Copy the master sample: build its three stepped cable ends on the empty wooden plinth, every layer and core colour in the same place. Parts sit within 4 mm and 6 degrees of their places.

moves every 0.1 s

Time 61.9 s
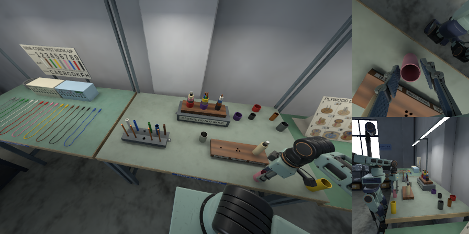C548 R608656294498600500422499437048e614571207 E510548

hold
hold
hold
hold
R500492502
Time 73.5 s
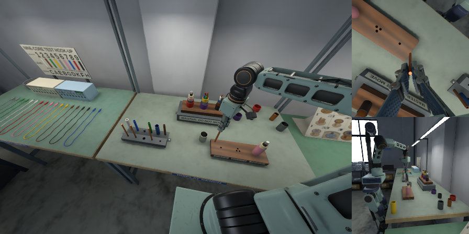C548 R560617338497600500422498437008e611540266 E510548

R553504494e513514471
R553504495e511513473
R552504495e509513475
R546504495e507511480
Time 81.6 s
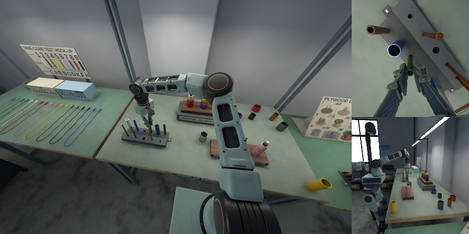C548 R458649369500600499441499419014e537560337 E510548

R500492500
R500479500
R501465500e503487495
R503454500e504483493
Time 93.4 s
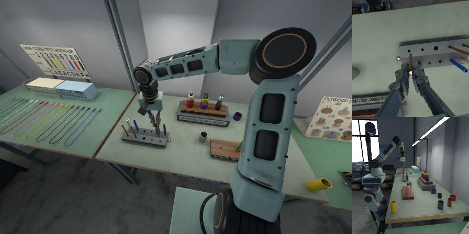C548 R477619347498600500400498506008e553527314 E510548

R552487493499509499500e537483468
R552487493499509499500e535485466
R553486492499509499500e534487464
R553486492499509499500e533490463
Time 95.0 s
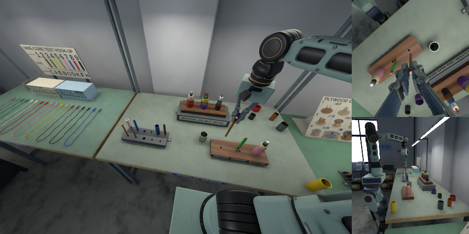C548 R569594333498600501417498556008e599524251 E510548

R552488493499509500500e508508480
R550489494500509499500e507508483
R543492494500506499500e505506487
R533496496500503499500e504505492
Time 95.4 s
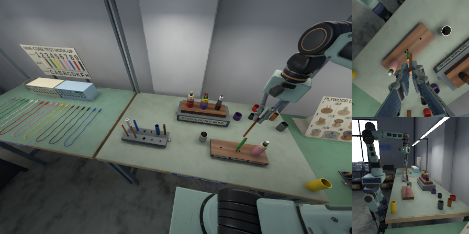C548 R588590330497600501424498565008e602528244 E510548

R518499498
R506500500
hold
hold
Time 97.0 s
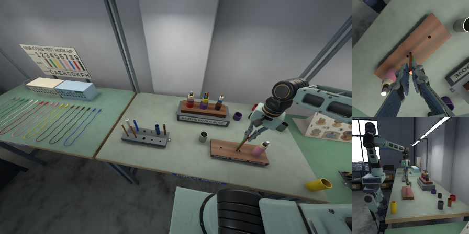C548 R591626329498600501424498565008e611537245 E510548

R500509500e502503502
R500508500e502503501
R500508499
R500507499
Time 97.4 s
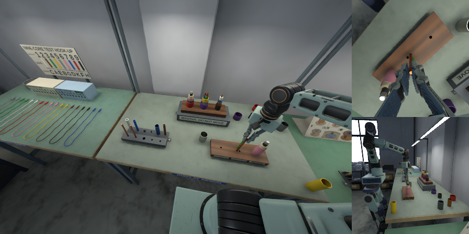C548 R591630329498600501424498565008e611539246 E510548

R500504500
hold
hold
R499503501
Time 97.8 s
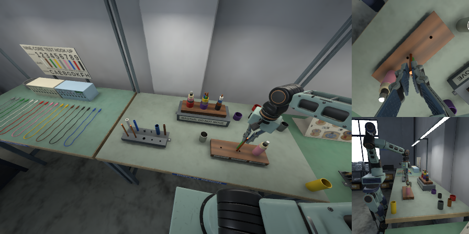C548 R591631329498600501424498565008e612539246 E510548

R499507501499501499500
R499508501
R500506501500500500514
hold
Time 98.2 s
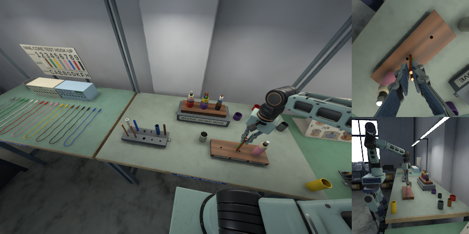C548 R591634330499600500425499566015e612539248 E510548

R500501499
hold
R500500500
hold
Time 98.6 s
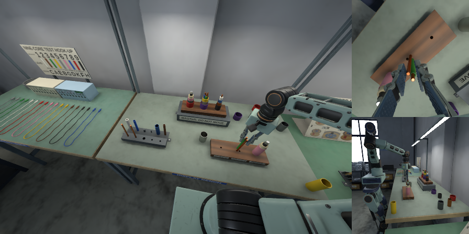C548 R591634329499600500425499566022e612539248 E510548

hold
hold
R499486501500500500511
R496473502500499500500e495492497
R480473506500495500500e495493506
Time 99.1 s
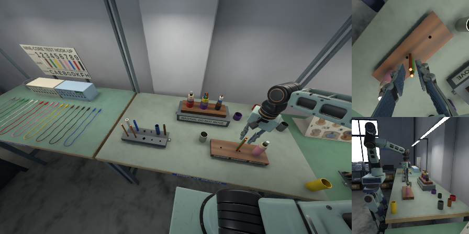C548 R590628330499600500424499565032e611538247 E510548

R463481511500489500500e495493519
R452491515500485500500e495494530
R449499516499483500500e496497536
R448503516500482501500e494500540
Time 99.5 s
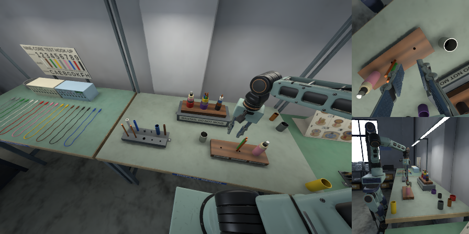C548 R571623336500600500413500549033e609535259 E510548

R447504516500481501500e492500541
R447504515500481501500e490501544
R448504516500482501500e487503545
R448503516500482501500e484504545
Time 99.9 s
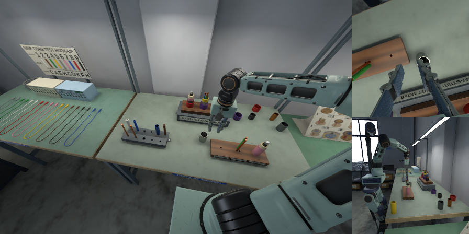C548 R548625343499600499402500522033e604535279 E510548

R448503516501482501500e481505544
R448504516501482501500e478506544
R448504516500481501500e474508544
R448504516500481501500e471508541
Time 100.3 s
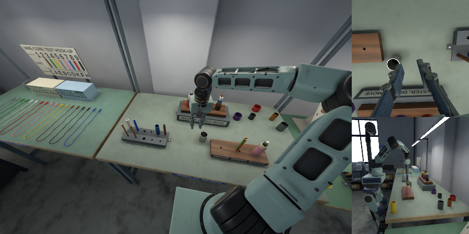C548 R526627350499600498400499494033e593538299 E510548

R448504515501482501500e469510540
R448503515501482500500e467512538
R447503516501481501500e464513536
R448504516501482501500e462514533
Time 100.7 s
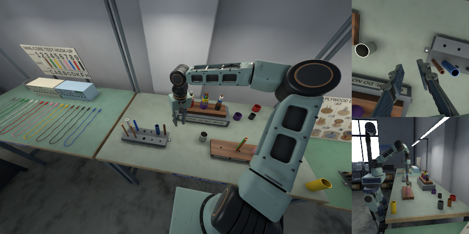C548 R503628357500600498406499466033e578542316 E510548

R451504515501483501500e462514529
R459503513501488501500e466512522
R469502509501493501500e474508514
R484501505501497501500
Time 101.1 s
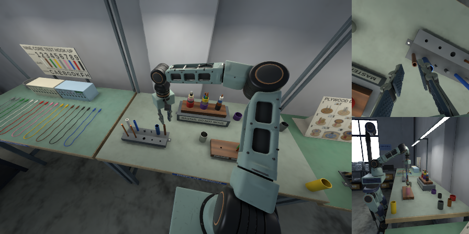C548 R485630363500600498414499449033e563548327 E510548

R495500502
hold
R501499500500500500500
hold
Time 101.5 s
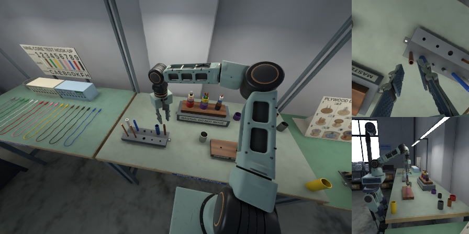C548 R483630363500600499415499448033e562548327 E510548

R500500500
R500502500
R500511500
R499520500
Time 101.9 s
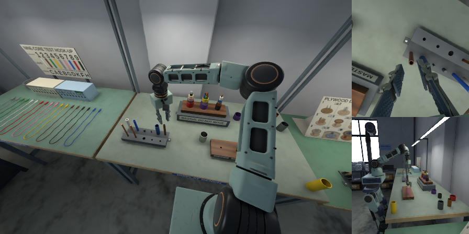C548 R483632363500600499415499448033e562548328 E510548

R499526500
R499526499e501513506
R501523500e502513506
R500517500
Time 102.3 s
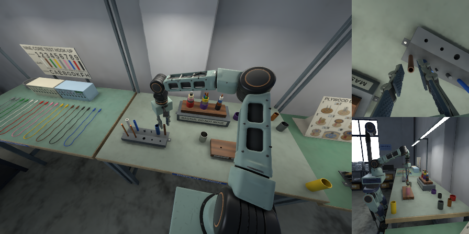C548 R483643363500600498415499448033e562553330 E510548

R500514500
R500511500
R500506500
hold
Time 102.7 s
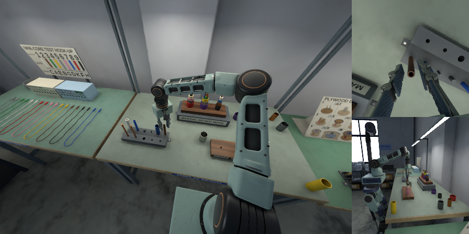C548 R483648363500600498414499448033e561555331 E510548

hold
hold
R501500500500500500475
hold
R500500500
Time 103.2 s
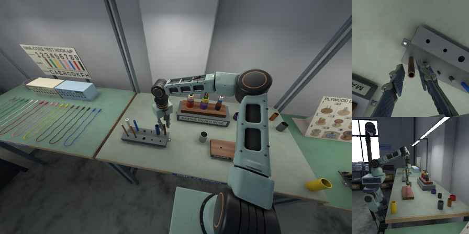C548 R483648363500600498414499448025e562555331 E510548

hold
hold
hold
R500498500
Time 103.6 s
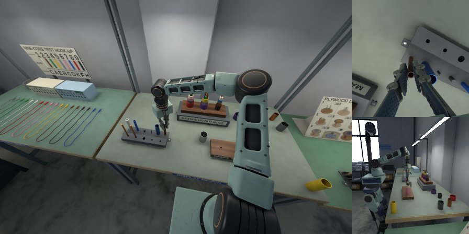C548 R483648363500600498414499448014e561555331 E510548

R500487500
R503474500e504488493
R515468496500504500500e515484487
R529469491500508500500e526480480
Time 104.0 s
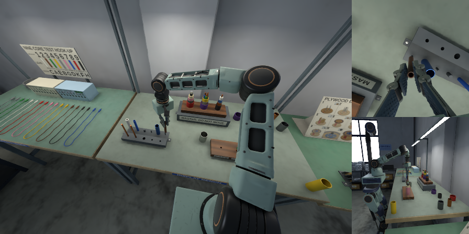C548 R486638362500600499413499450014e565550328 E510548

R540475488500512500500e534480475
R546481486499515500500e537481470
R548484485499517500500e536483467
R548485485499517499500e534485465
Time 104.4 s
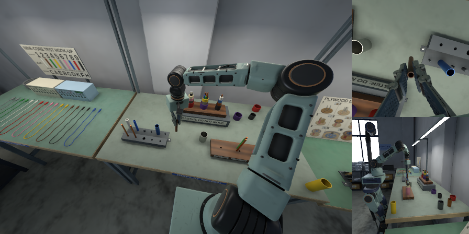C548 R505629357498600500405498470014e580542314 E510548

R548485486499517499500e531485463
R548485486499517500500e529486460
R549484485499517500500e527488458
R548484485499517499500e524490457
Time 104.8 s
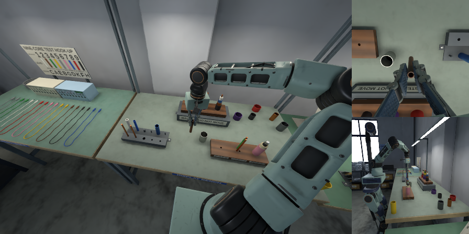C548 R523623351498600500400498492014e594536296 E510548

R548484485499517499500e521492457
R548485486499517500500e519493457
R549484486499517500500e516494456
R548484486499517499500e513496458
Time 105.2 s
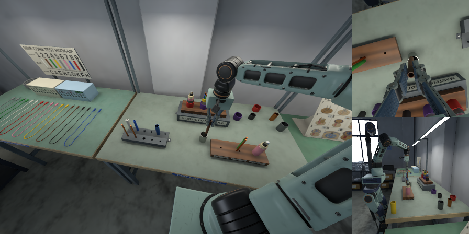C548 R547614343498600500402498521014e603533276 E510548

R548485486499517499500e510497459
R547485486499516499500e507498461
R548484486500517499500e505499462
R548484486500517499500e503499464
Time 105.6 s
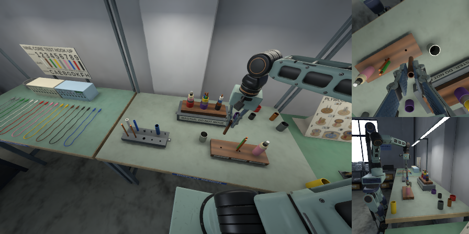C548 R568607337498600500411498545014e606532258 E510548

R548486486499516500500e501499468
R547489486499516500500e500500472
R539493488499512499500e501502479
R530495491500507499500
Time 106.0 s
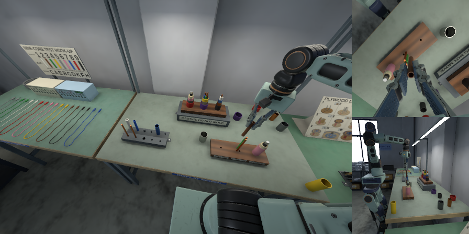C548 R587602331497600500423498564014e607533245 E510548

R516498496
hold
hold
R500500500
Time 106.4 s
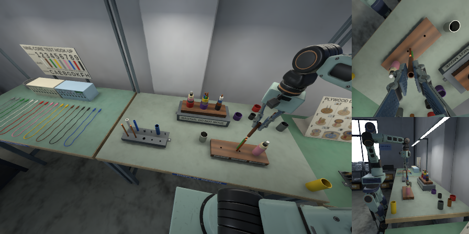C548 R591602329498600500425498566014e607533243 E510548

R500501500
R500508499
R501515499
R501514499
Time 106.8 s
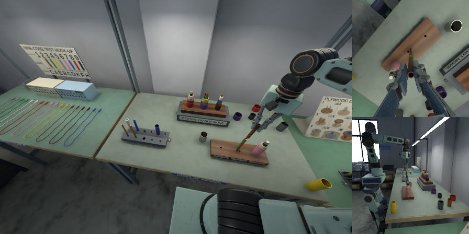C548 R592605329498600500424499566014e608534243 E510548

R500510499
R500508500
R500508500
R500508500
